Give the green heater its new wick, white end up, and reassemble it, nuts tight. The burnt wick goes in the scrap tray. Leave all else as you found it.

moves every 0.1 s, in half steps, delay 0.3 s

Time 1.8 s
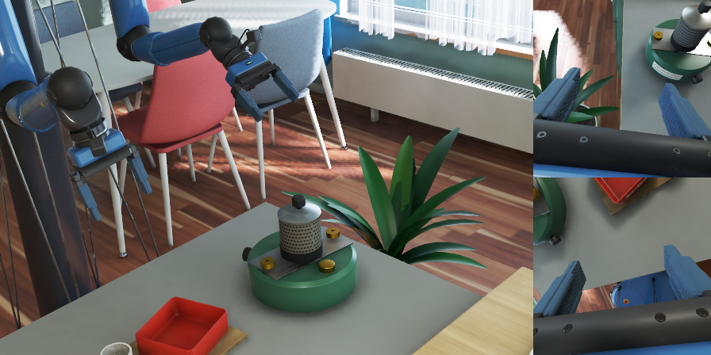C527 R421674570526596494418519445094e360646633 L492667659558559444424514437094e401650745

hold
R500504500 L500504500
R500516500e500518500 L500516500e500518500
R500534500e500536500 L500534500e500536500
R500546500e499544502 L500546500e499544502
R500552500e498542503 L500552500e499542502
R500548500e499542502 L500548500e499540502
R499540502e500540500 L499540502e500540500
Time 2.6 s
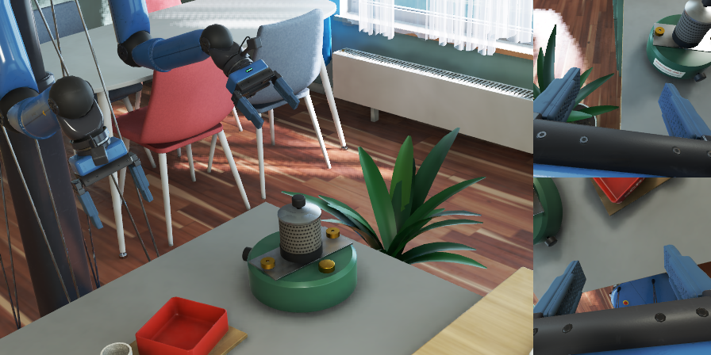C527 R421681570526596494418519445094e360652633 L492674659558559444424514437094e401656745

R499538502e500540500 L499538502e500540500
R499538502e500540500 L500538500e500540500
R500534500e501540498 L500534500e501540498
R500524500e503536495 L500524500e502538497
hold
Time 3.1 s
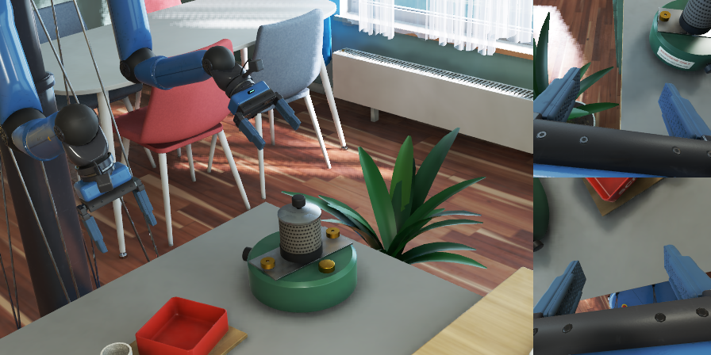C527 R420694570526596494418519445094e360663634 L492686659558559444424514437094e401668746

hold
hold
hold
hold
hold
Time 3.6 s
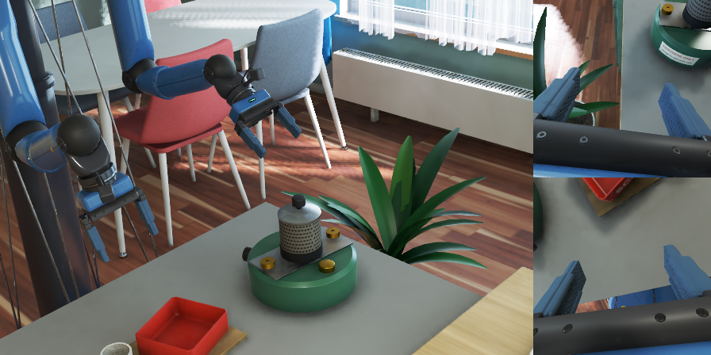C527 R421697570526596494418519445094e360668633 L492689659558559444424514437094e401672745

B504501497
B510504492
B516506487
B521508482
B527510478
B531511475
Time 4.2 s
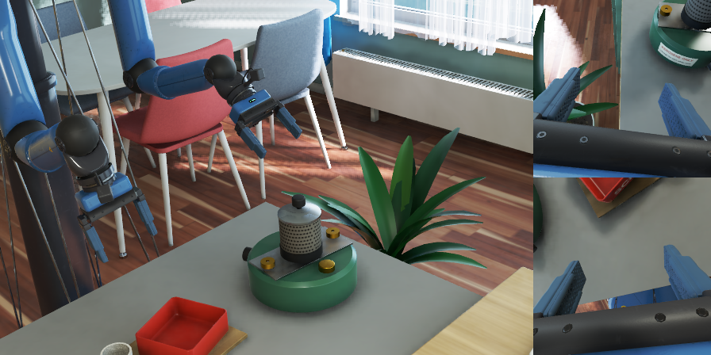C527 R420696568526596494418519447094e362668632 L494689657557559443423514438094e406672744

B533512473
B534512471
R498500499 B535512471
B534512472
B531512474
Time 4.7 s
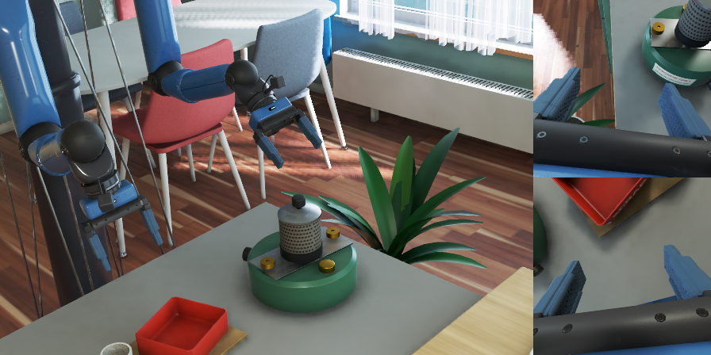C527 R424697559525596491413519455094e372668628 L505689640551559438418514445094e426672734

B528510476
R499498502 B524508480
B519507484
B513505489
B506503494
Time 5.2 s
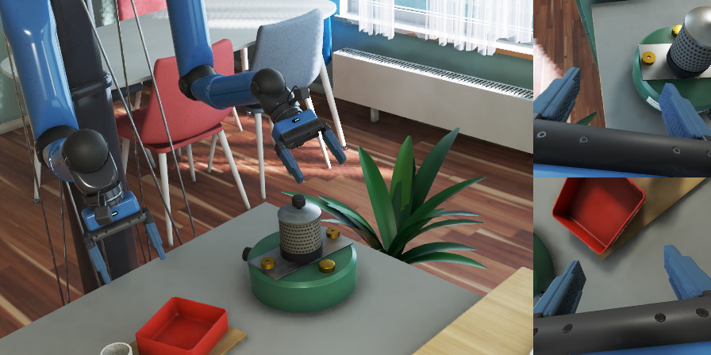C527 R427697549524596489409519463094e381668623 L516689621545559433412514454094e445672724

hold
hold
hold
hold
hold
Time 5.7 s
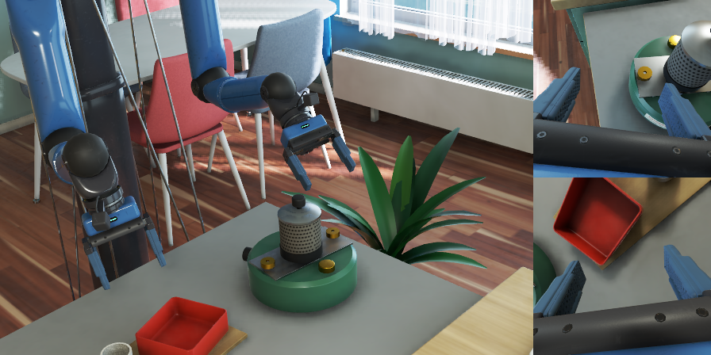C527 R427697546524596488408519466094e382668622 L518689616543559432411514456094e449672721

hold
hold
hold
R500498503501504498460 L497496498500502500462
R507494505503524492460 L485486483504510505500
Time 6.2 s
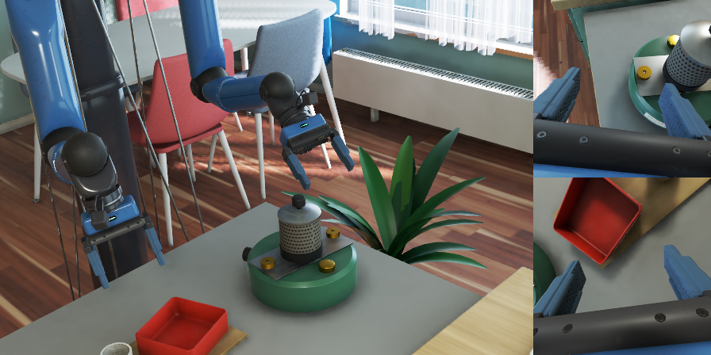C527 R427697546524596488408519466094e382668622 L518689616543559432411514456094e449672721

R515488506506548487460 L472474463508520510500
R523484509510568482460 L461462448511528515500
R526480511513578478473 L453454438516532519500
R525478513514582473500 L450450436519534518500
R524480512515584471500 L450452439520534514500
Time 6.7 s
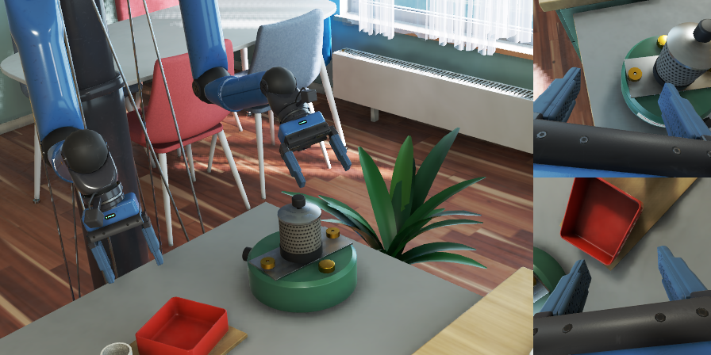C527 R429695547527595485404526491066e382668624 L513685611533564430407511466079e454671714

R525480513515584471500 L458460451518528510500
R525478513516582470500 L470470467513520506500
R525478513517580468500 L484484484507510505500
R524478512517580465500
R525478513518580464500 L502498501
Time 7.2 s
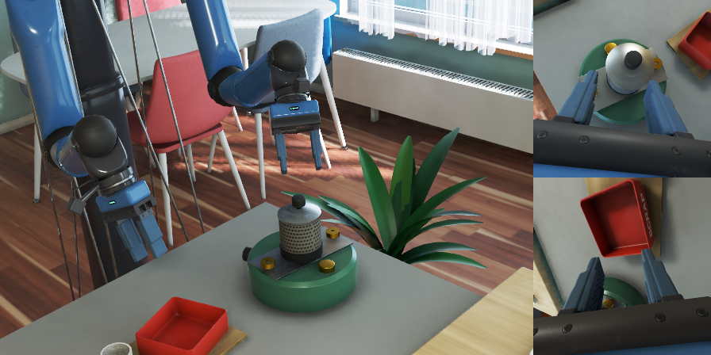C527 R436689551534590473436543564046e381670631 L501673595504577437400501495056e464664693

R525478513519578462500
R524478512517578461500
R522478510517574461500
R520482509514562466500
R514488507511546474500
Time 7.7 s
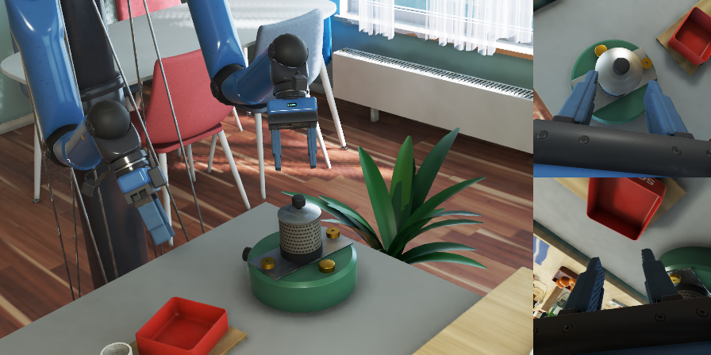C527 R443683554539583460513538592046e380671636 L500672594501578438400500498056e465663692

R508494503506524485500
R502496501
R500498500
hold
R500500500 L500502497
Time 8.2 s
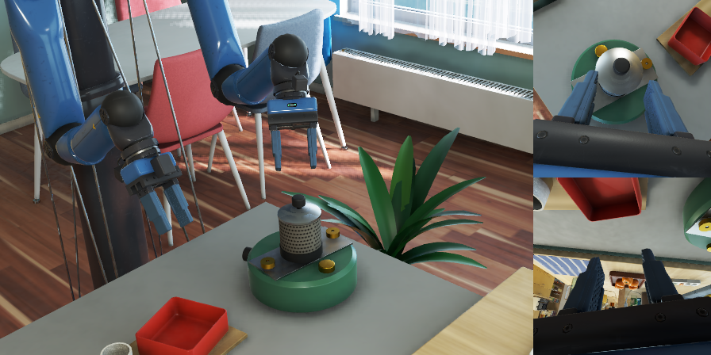C527 R447680556539579452557520579046e379672638 L500672594501578438400500498056e465663692

L500516486
L501532471
L500540461
L500540461
L500534468498500499500
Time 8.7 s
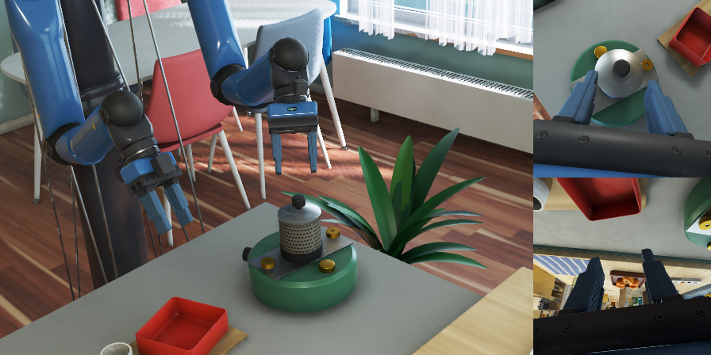C527 R446680556539579452557520580046e379672638 L501676590501578438400500498056e465663691

L500526476
L499522480
L500520483
L500512490
hold
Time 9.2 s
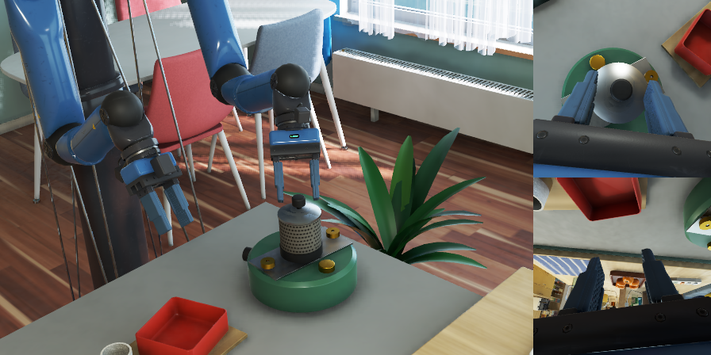C527 R447680556539579452557520580046e379671638 L501685582502578438400500498056e465661687

hold
L499500502500500500460
L499500502500500500460
L500498500500500500460
L500498500500500500460
L500502500500500500468
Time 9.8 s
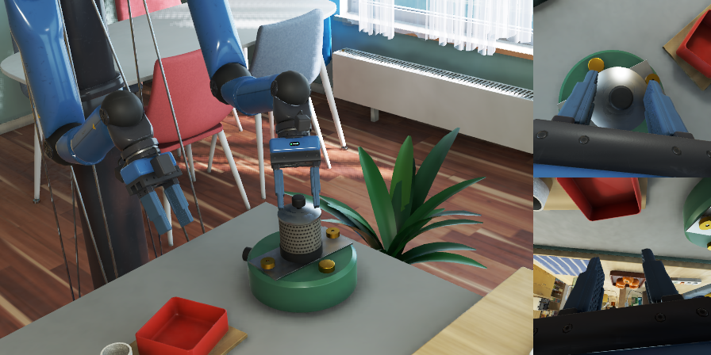C527 R447680556539579452557520580046e379672638 L501687581502578438400500498054e465661687

hold
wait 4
L500480500
L500456500
L500440500
L499436502
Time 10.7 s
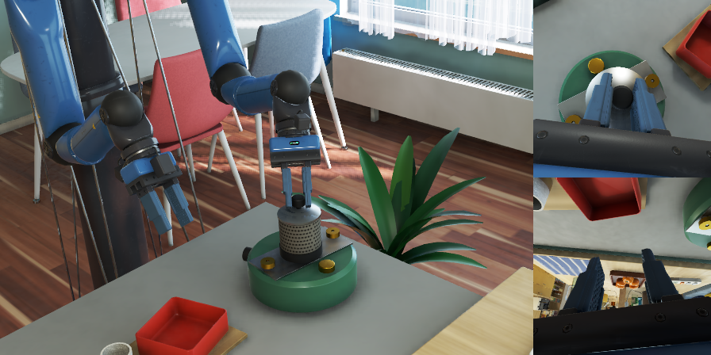C527 R446680556539579452557520580046e379672638 L501686581502578438400500498025e465661686

L499428504
L495428514
L484454545
L471486577
L463506596
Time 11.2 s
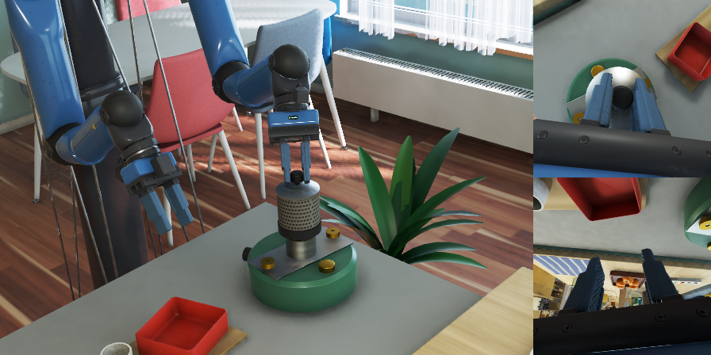C527 R447680556539579452557520580046e379672638 L501669582502578438400500498025e468658682

L460514603
L459518605500502500500
L460520603
L461522602
L462526600
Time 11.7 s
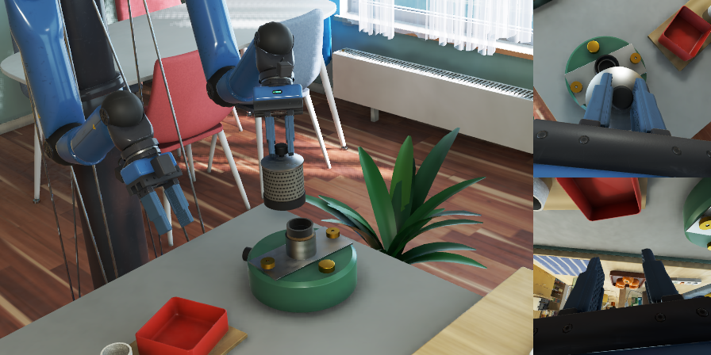C527 R447680556539579452557520580046e379672638 L491668604502578437400501498025e459668702

L464538590
L470554574
L481568552
L491576528
L495582511
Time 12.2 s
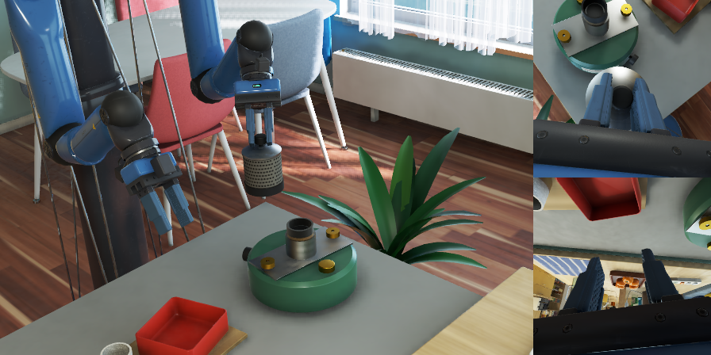C527 R447680556539579452557520580046e379671638 L481676630501578437400501498025e445672728

L498582503
L499568502
L499552502
L499536502
L499524502
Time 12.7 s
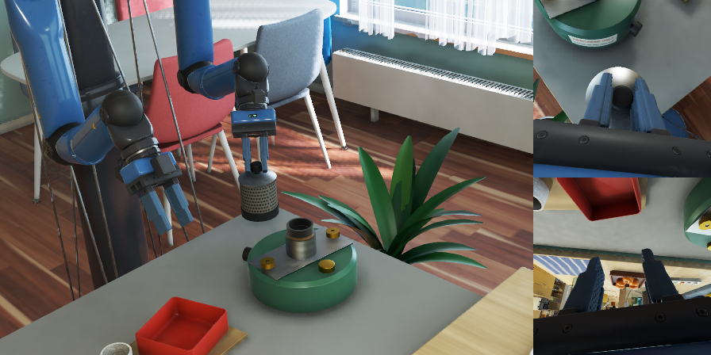C527 R447680556539579452557520580046e379672638 L479698635501578437400500499025e438671739

L500512500
hold
hold
L500498500
hold
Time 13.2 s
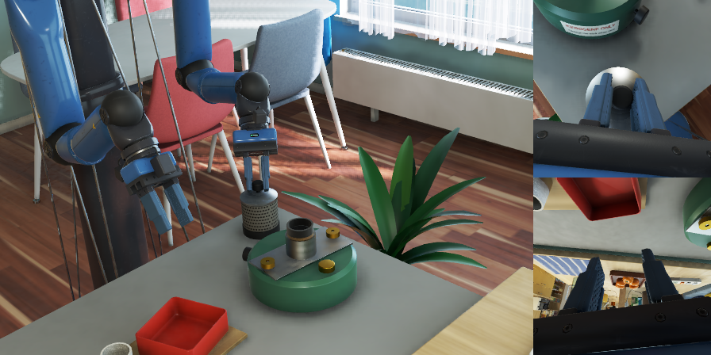C527 R446680556539579452557520580046e379671638 L479705635501578437400501498025e438671740

hold
hold
L500500500500500500521
hold
hold
hold
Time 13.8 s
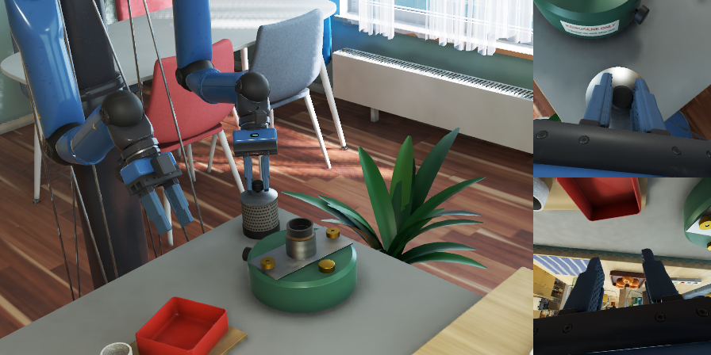C527 R446680556539579452557520580046e379672638 L479705635501578437400500498025e438671740

hold
hold
R509504504503498502500 L499488504
R531518512511494508500 L499464512
R552534519520490516500 L504446515502506494500
R571544527527486524500 L511444505504522481500
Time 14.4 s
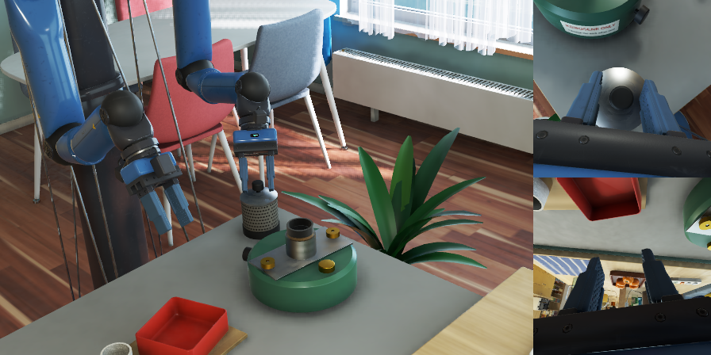C527 R447680556539579453557520580046e380671638 L479705635501578438400500499046e438671740

R582550533529482528500 L518456491510542465500
R586552533531482529500 L527474475514560451500
R586552533530482531500 L533486467517574444500
R585548532527482531500 L533490462520580443500
R574542530524484529500 L531490463522582444500
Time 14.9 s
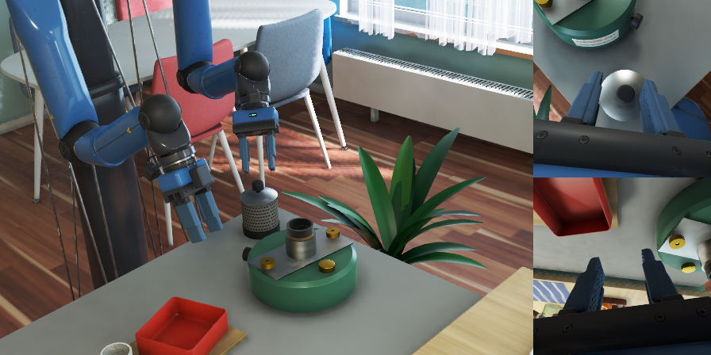C527 R464691563526593475543512589046e397666626 L481692636503581441404519522046e442672733

R557534523520486524500 L532490464522584447500
R537522516514490515500 L531492466521584452500
R516508509 L531492466521586456500
L530494465521588459500
R497500500 L530500465523590460500
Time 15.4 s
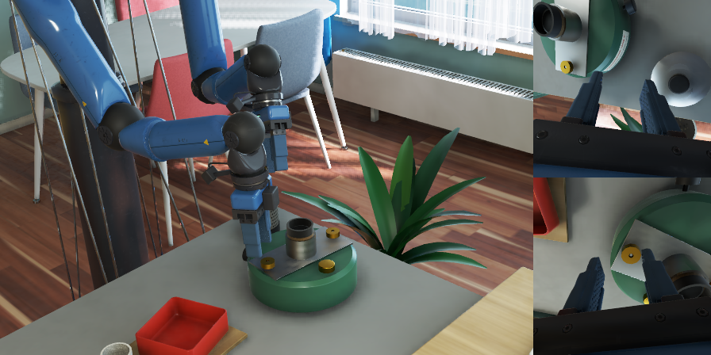C527 R484703571501600499528501596046e418652616 L491690626507589455466544583046e453671713

L528510466525592464500
L528516466523594470500
L530520467522594472500
L530520467522594476500
L528520466522596479500
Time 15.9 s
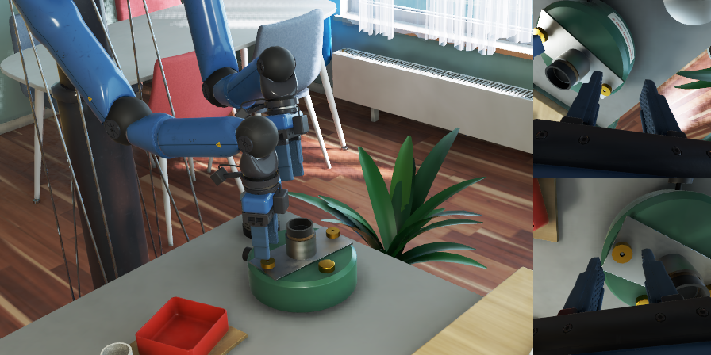C527 R485703572501600500527500596046e418652616 L499690616508595470555521581046e461666697

L528520466520598482500
L528520466519598487500
L528520466520598489500
L528520466518598491500
L527520468516598494500
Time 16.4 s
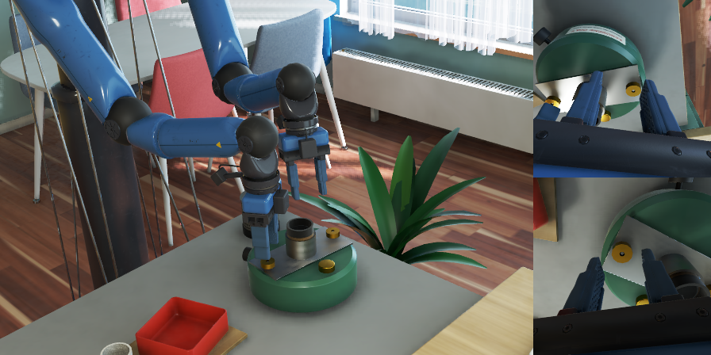C527 R485703572501600500527500596046e418652616 L508697607505599484600495505046e469658683

L526518469514592500500
L521516473510578502500
L513510482506556502500
L505504493503526500500
hold
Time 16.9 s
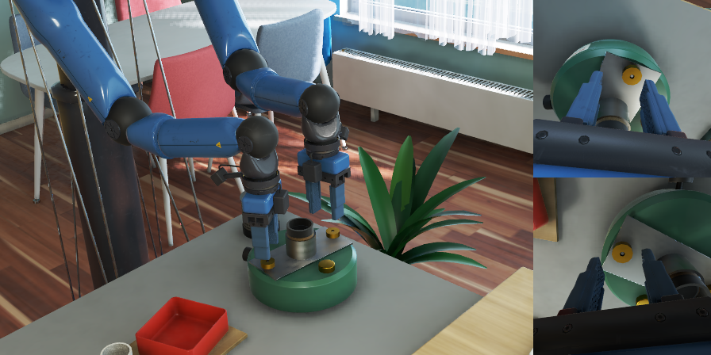C527 R485703572501600500527500596046e418652616 L516702598501600498566498425046e478644669

L500498500500500500500
hold
hold
R500516500499500502496 L499518502500500500496
R500530500 L499532502
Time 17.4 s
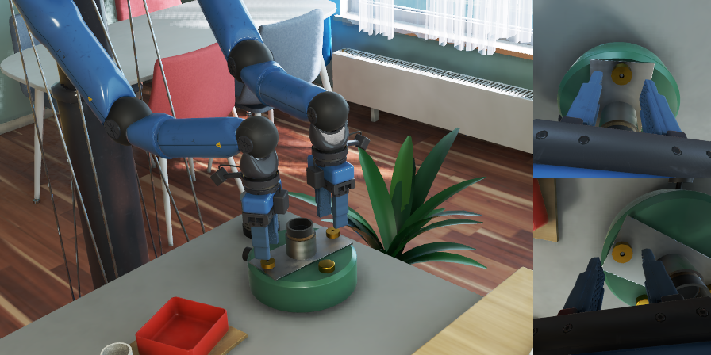C527 R485703572501600500527500596046e418652616 L517703596500600500551500414046e479641666

R500530500 L499532502
R500526500 L500524500
R499522502 L500522500
R499518502 L500520500
R500510500
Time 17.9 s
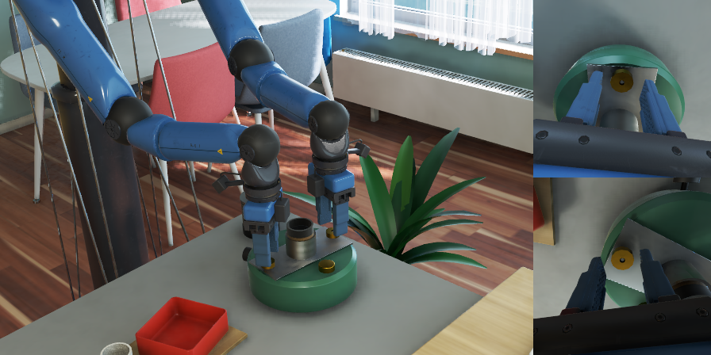C527 R485709571500600500527500596042e419652616 L517709597500600500551500414043e479641666

R500504500 L499502502
hold
R499500502500500500460 L500500500500500500460
R500498500500500500460 L500498500500500500460
R500498500500500500460 L500498500500500500460
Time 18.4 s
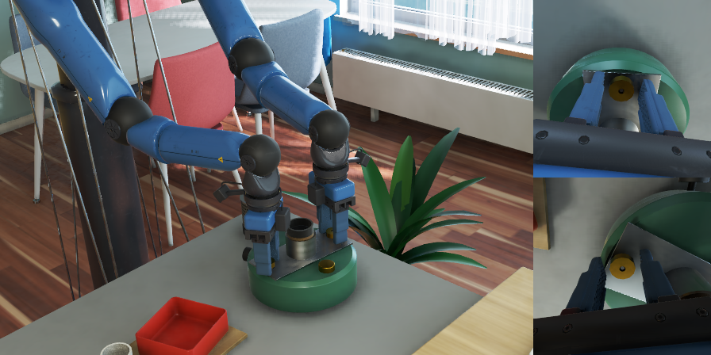C527 R485713572500600500527500596042e418652617 L517713597500600500551500414042e479641666

hold
R499500502500500500463
L500500500500500500470
hold
L500500500
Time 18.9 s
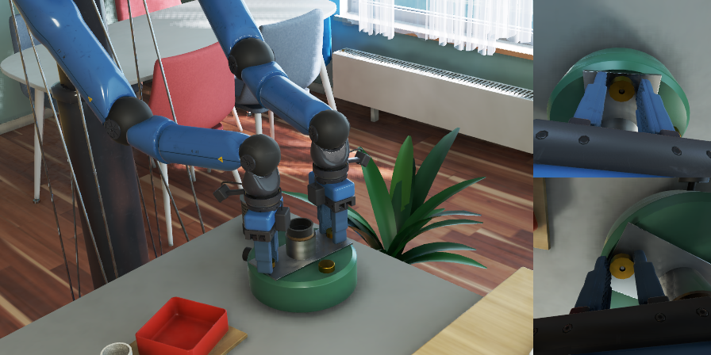C527 R485712572500600500527500596027e419652617 L517713597500600500551500414027e479640666

hold
hold
R500500500500454500500 L500500500498452499500
R500500500500406500500 L500498500498406499500
R500500500500390500500 L500498500500390500500
R500500500500390500500 L500498500500390500500
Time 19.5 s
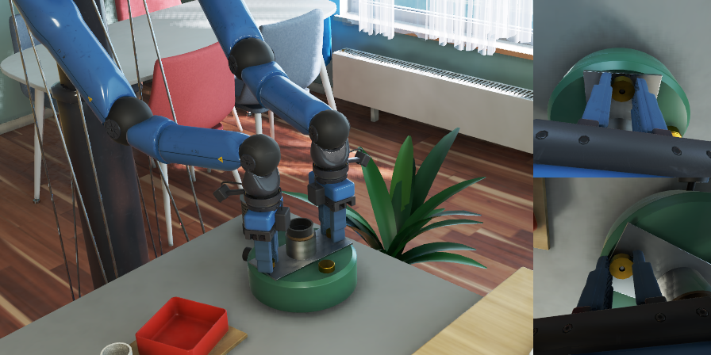C527 R485712572500600500513500599027e418652617 L517713597500600500563500422027e479641666

R500500500500390500500 L500498500500390500500
R500500500500390500500 L500498500500390500500
R500500500500388500500 L500498500500390500500
R500500500500388500500 L500498500500388500500
R501500498500390500500 L500498500500388500500
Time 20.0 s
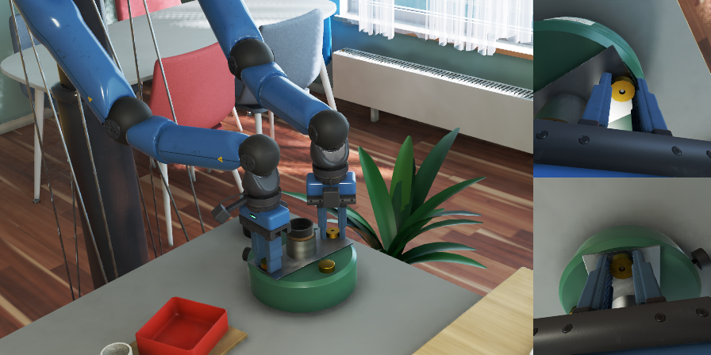C527 R485712572500600500421500561027e418652617 L517713597500600500599500515027e479641666

R501500498500390500500 L500498500500390500500
R501500498500390500500 L498498499500390500500
R501500498500396500510 L498498499500396500510
R501500498500436500500 L498498499500436500500
R501500498500478500500 L498498499500478500500
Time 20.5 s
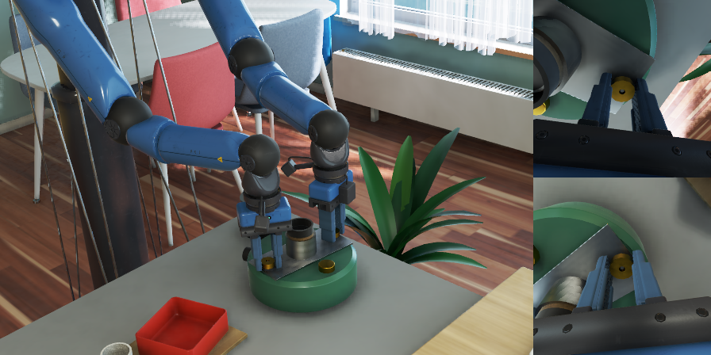C527 R485712572500600500408500461027e419652616 L517713597500600500535500594027e479640666

hold
R500500500498508499500 L499500502500508500500
R499498502498548499500 L499500502500550500500
R499498502500592500500 L500500503500592500500
R500498500500612500500 L500500503500610500500
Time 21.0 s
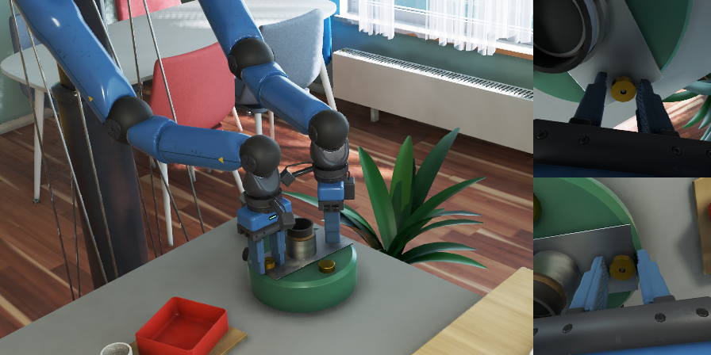C527 R485713571500600500421500438037e419652616 L517712597500600500509500600037e479641666

R500500500500614500500 L500500500500614500500
R500500500500614500500 L500500500500616500500
R500500500500614500500 L500500500500614500500
R500498500500616500500 L499500502500614500500
R499498502500616500500 L500498500500614500500
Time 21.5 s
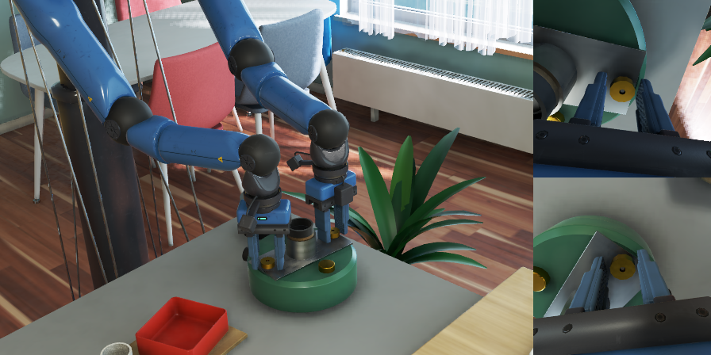C527 R485713571500600500405500532037e418652616 L517713597500600500589500546037e479641666

R499500502500614500500 L500498500501614498500
R500500500500614500500 L500498500501614498500
R500500500500614500500 L499500502500614500500
R500498500500614500500 L500500500500616500500
R499500502500614500500 L500500500500616500500
